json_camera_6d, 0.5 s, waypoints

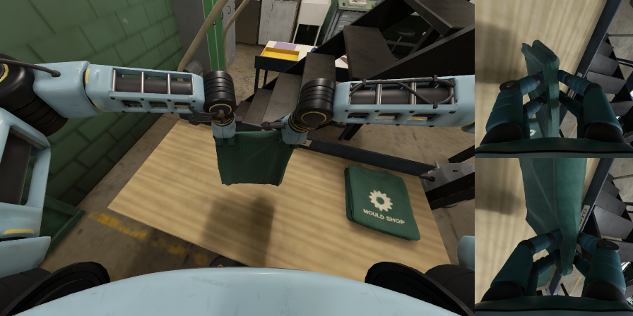R 156 -58 529, 0 23 97, 0 -97 23, 3, tips 18 7 127, 19 26 130, -19 25 130, -19 7 126. L -37 -75 533, 0 23 97, 0 -97 23, 4, tips 19 8 129, 19 -12 128, -19 -10 128, -19 9 129. Base. Head 0 54. Camera 821, 0 -58 -81
{"right": {"position": [0.156, -0.058, 0.529], "rotation": [-1.000, 0.001, 0.002, -0.001, -0.973, 0.230], "gripper": 0.003, "thumb": [0.018, 0.007, 0.127], "index": [0.019, 0.026, 0.130], "middle": [-0.019, 0.025, 0.130], "ring": [-0.019, 0.007, 0.126]}, "left": {"position": [-0.037, -0.075, 0.533], "rotation": [-1.000, 0.002, 0.000, -0.002, -0.972, 0.233], "gripper": 0.004, "thumb": [0.019, 0.008, 0.129], "index": [0.019, -0.012, 0.128], "middle": [-0.019, -0.010, 0.128], "ring": [-0.019, 0.009, 0.129]}, "base": [0.000, 0.000, 0.000], "head": [0.000, 0.949]}

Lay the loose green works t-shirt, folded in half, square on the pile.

{"right": {"position": [0.154, -0.058, 0.528], "rotation": [-1.000, 0.001, 0.005, 0.000, -0.973, 0.229], "gripper": 0.000, "thumb": [0.019, 0.024, 0.114], "index": [0.019, -0.009, 0.113], "middle": [-0.019, -0.009, 0.113], "ring": [-0.019, 0.032, 0.104]}, "left": {"position": [-0.040, -0.075, 0.533], "rotation": [-1.000, 0.001, 0.003, 0.000, -0.973, 0.232], "gripper": 0.000, "thumb": [0.019, -0.012, 0.117], "index": [0.019, 0.019, 0.109], "middle": [-0.019, 0.020, 0.108], "ring": [-0.019, -0.022, 0.107]}, "base": [0.004, -0.037, -0.026], "head": [-0.002, 0.948]}
